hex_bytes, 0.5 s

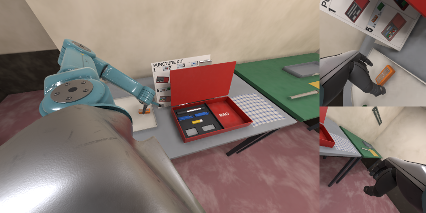R 539 407 -28, 27 94 21, 73 -34 59, 37, tips 15 21 124, 21 73 125, 4 73 125. L -103 520 452, -25 97 -2, 7 0 -100, 52, tips 15 -1 124, 15 -92 126, 7 -43 74. Base. Head 57 49. Camera 581, 0 75 66, 100 0 0

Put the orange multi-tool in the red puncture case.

8008008008008008009CC80080080080080080080080080087180994C7EE81B7CAB1B80673B8028008BA801800800800800800800800800
